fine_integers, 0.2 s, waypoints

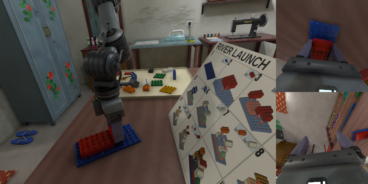R 280 -146 213, 0 0 -100, 0 100 0, 94. L 429 209 41, -1 0 -100, 100 8 -1, 62. Base. Camera 809 172 351, -85 28 -45, 35 93 -9
28023,-14634,21300,5,31410,-6,9400,42900,20910,4062,-21284,-23018,53,6219,0,0,0

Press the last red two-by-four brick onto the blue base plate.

28016,-14635,21319,3,31412,-4,9400,42821,20873,3438,-21295,-23021,43,5119,9,0,-1
